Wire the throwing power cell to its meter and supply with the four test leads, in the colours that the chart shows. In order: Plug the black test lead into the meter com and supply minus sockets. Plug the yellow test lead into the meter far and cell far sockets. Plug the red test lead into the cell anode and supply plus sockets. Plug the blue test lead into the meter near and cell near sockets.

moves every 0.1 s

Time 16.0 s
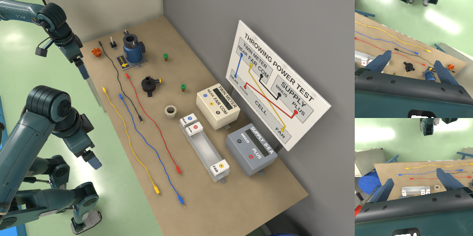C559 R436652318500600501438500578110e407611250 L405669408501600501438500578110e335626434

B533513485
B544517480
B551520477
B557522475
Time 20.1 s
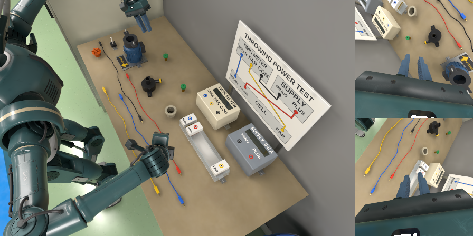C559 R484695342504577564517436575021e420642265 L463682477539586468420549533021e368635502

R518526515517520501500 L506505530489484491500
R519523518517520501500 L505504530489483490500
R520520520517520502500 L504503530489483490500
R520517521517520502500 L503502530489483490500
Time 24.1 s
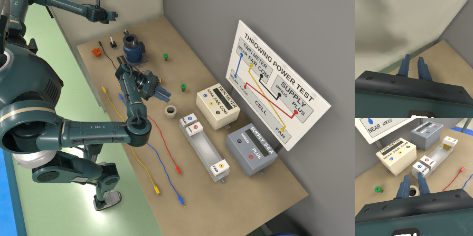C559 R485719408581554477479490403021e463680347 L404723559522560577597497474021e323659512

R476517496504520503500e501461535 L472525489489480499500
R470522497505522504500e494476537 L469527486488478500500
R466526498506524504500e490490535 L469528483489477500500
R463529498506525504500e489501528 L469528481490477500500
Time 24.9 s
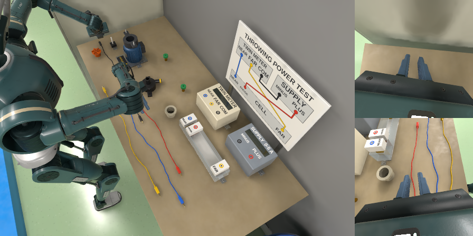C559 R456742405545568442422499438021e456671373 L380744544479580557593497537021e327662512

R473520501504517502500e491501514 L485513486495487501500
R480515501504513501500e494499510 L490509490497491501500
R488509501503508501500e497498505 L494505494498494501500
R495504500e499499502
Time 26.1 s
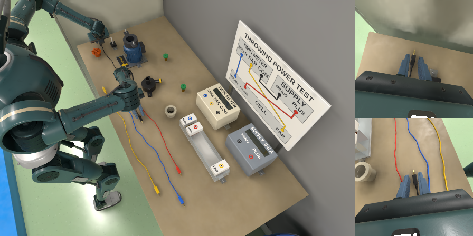C559 R450753405534571438412500452021e452675378 L378753541473582551589500546021e331665513

R500513501 L500511500
R500510500 L500508500
R501506500 L500506500
R500503500 L500504500
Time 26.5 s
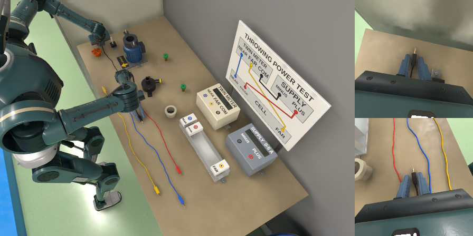C559 R450757406534571438412500452021e450678378 L378757541473582551589500546021e333667513

hold
R500501500
hold
R500500500500500500479 L500500500500500499479
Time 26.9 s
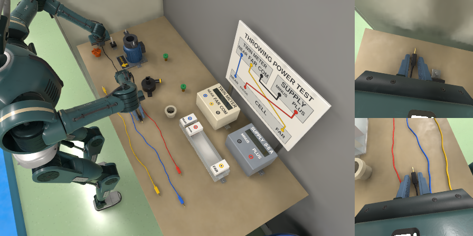C559 R450757406534571438412500452021e450678379 L378757541473582551589500546021e333667513

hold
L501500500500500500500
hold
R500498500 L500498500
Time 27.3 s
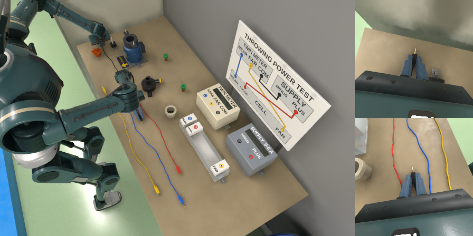C559 R450757406534571438412500452011e450678378 L378757541474582551589500546011e333667513

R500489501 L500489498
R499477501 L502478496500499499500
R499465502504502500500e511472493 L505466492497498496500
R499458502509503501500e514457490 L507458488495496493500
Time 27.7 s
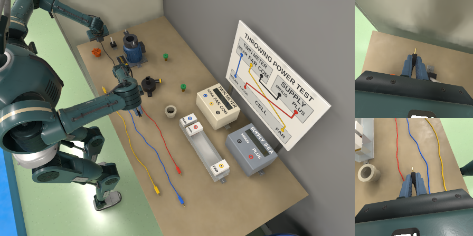C559 R449746406533574441412502453012e453671377 L380746539476584548588497548011e328664512

R500456501512505501500e516455481 L508456484493494491500
R500456500513506502500e515463475 L510456481492493490500e489491498
R501457499513506502500 L513457478492493489500e484490498
R502458498512505501500 L513459476492494489500e486492496
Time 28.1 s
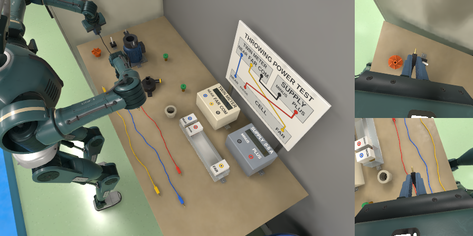C559 R450727406527585454408508461011e460654367 L384726530486592537582489557011e320659511

R502460498512505501500 L514461474492494489500e491493497
R502462498513505502500 L516463471492494489500e495494498
R502464498513505502500 L517464469492493489500e498493499
R503465498513505501500 L519465467492493489500
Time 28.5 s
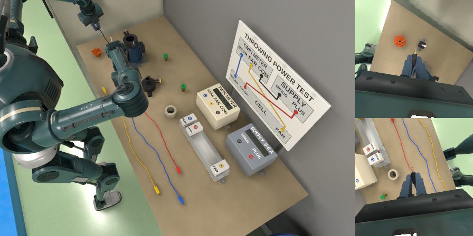C559 R451711405522593470406513470011e463644354 L391710517499597525574483566011e317656511

R502469497513506501500 L519469466492494489500
R503472497514506502500 L521472464492494489500
R503475497514505502500 L522475461492493489500
R503478497513505501500 L522478460492493489500
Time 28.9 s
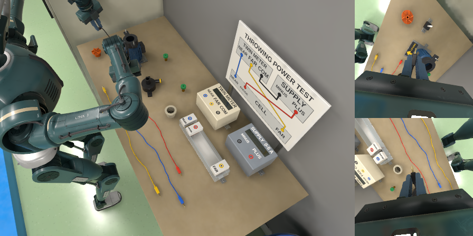C559 R452699404518598488403516481011e464640340 L400698501514598515564480574011e320653511

R503483498512505501500 L520483463492494489500
R502488499510504501500 L518489468493496491500
R502493499507503501500 L514494476495497494500
R502496499506502501500 L510496482497497495500
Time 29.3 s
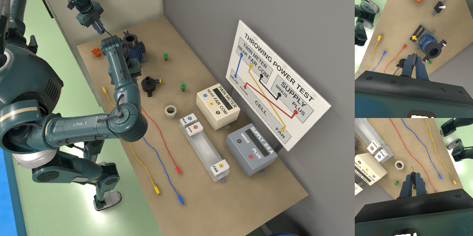C559 R453694403517599500402516488011e464639331 L407694489524597507557480580011e324652512

L505498490
R500499500 L502499497499500499500
hold
hold
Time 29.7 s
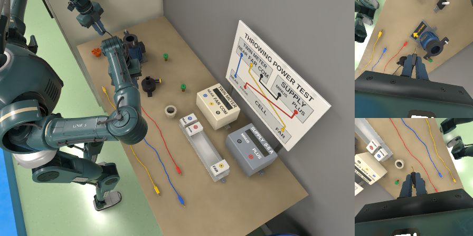C559 R453694403516599502402516489011e464640329 L408694487526596506556480581011e325651512

hold
hold
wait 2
B500497500
B500493500
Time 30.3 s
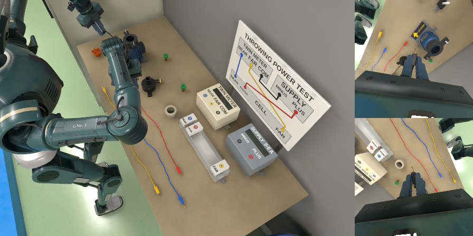C559 R453694403516599502402516489011e465640329 L408694487526596506556480581011e325651512

B499487500
B499482500
L500500499 B499478500
B499474499
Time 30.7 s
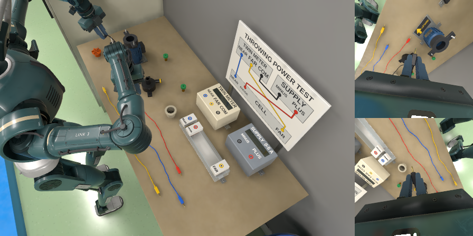C559 R457694395516599502402516489011e468640323 L412694479526596506556480581011e328651505

B499470499
B499467500
B499466500
B499464499
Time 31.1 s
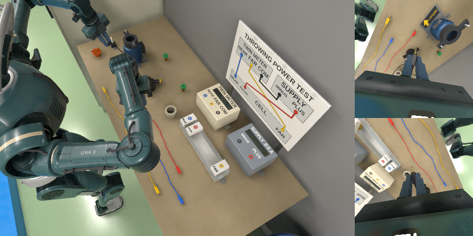C559 R463694382516599502402516489011e473640310 L418694466526596506556480580011e334651493

B499463499
B499463500
B499464500
B499465499
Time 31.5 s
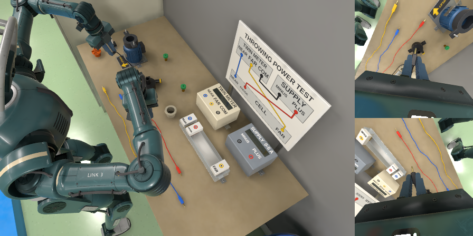C559 R470694368516599502402516489011e481640296 L425694452526596506556480580011e342651479

B499467499
B499470500
B499475500
R499500501 B499478500
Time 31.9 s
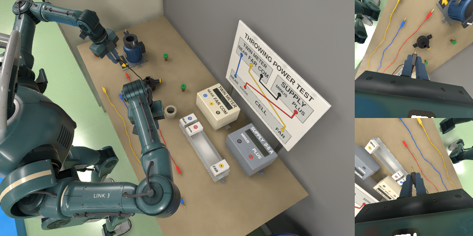C559 R476694357516599502402516490011e486640284 L431694441526596506556480580011e348651467

B499483500
B499487500
B500493500
hold
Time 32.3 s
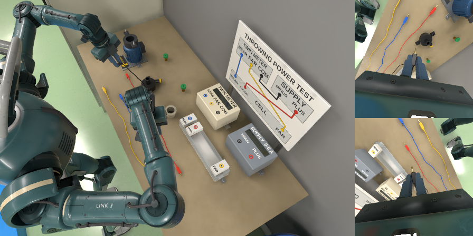C559 R478694352516599502402516489011e489640279 L433694436526596507556480580011e350651462

hold
hold
hold
hold
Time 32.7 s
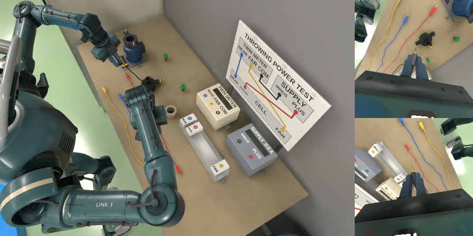C559 R478694353516599502402516489011e489640279 L433694437526596506556480580011e350651462

hold
R507498500502501500500 L511498493499499498500
R516496499505502500500 L524497486497498496500
R526495498508503501500 L537495478496496494500
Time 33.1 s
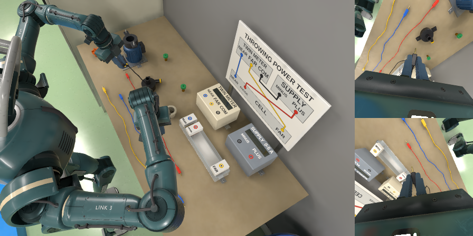C559 R482693352516599506402516492011e489640276 L440693433529595504553480582011e355651462

R531494499510503501500 L545494474495495492500
R534494500510504501500 L548494473494495491500
R534494501510504501500 L549494474494495491500e539493495
R535494501510504501500 L550494476494495491500
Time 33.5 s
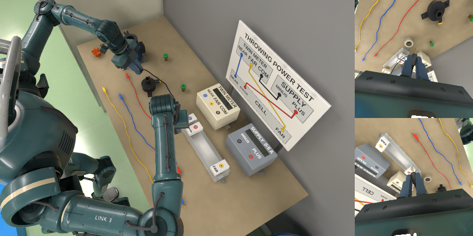C559 R497690353514597520401515500011e488644267 L460690421541591499544481588011e372648461

R537494501511504500500 L552494477494495491500
R537495502511504500500 L552496478494495491500
R538496504510504500500e499505494 L553496479494495490500
R539497505510504501500e500504498 L553496481494495491500
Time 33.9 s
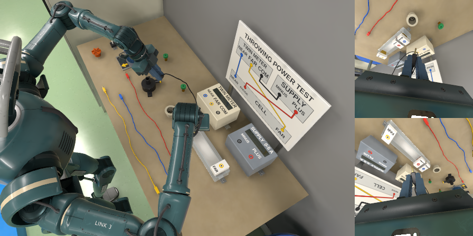C559 R513688354515593533401513508011e487648263 L483688412552585495536484592011e389648456

R540497505511504501500 L554497482494495491500
R540499505511504500500 L553499484495495491500
R542501506510504500500 L554501486495495490500e532506480
R542503508510504501500 L555503488494495490500e531506478
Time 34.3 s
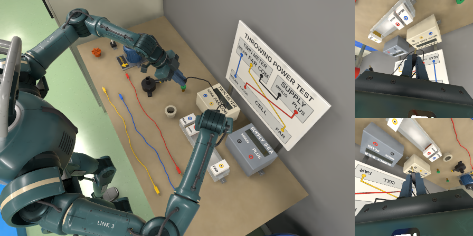C559 R531688357516587546402509515011e488651264 L506688405563577492527488595011e405650448

R542507509510504501500 L554506489494495491500e531511476
R542511509510504500500 L553511491495495491500e530515474
R541517510510504500500 L552517492495495491500
R537526510510504500500 L547526495495495491500
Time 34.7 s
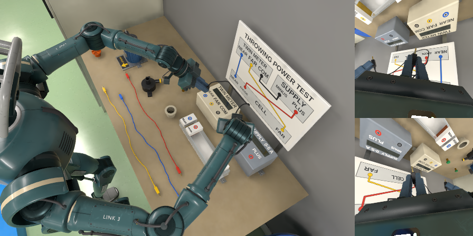C559 R548694361517580558403505522011e490657271 L529694401572569490519494598011e418656437

R533533509510504500500 L541533497494495491500
R526541508510504500500e500524513 L532542499494495491500
R519546506510504501500 L523546500495495491500
R512544504506503500500 L513544501
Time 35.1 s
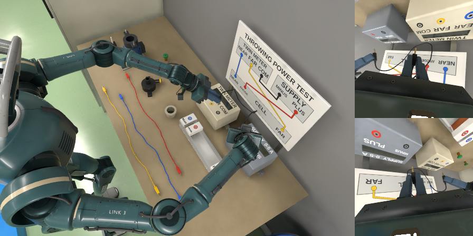C559 R558712364519571567404500528011e490668277 L541711400580559490512500599011e425669427

R506539502503502500500 L506539502499499497500
R502530502 L502531502
R501521501500500500500 L500522502
R500511501 L500511501
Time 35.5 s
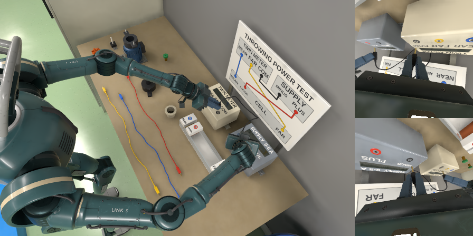C559 R560724364520570568404500528011e489676281 L542723401581557490512500599011e425677423

hold
R499500500
hold
L500500500
R500500500501500500500
